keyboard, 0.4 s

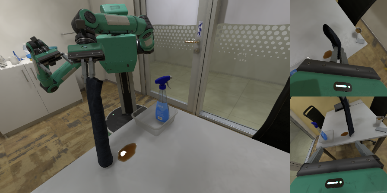R -461 219 719, 75 43 -49, -60 16 -78, 110. L -199 183 432, 8 78 -62, -99 1 -11, 8. Camera 1322, -3 51 86, 100 6 0

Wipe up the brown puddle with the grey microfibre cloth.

L> a3 f1 s3 e1 x1
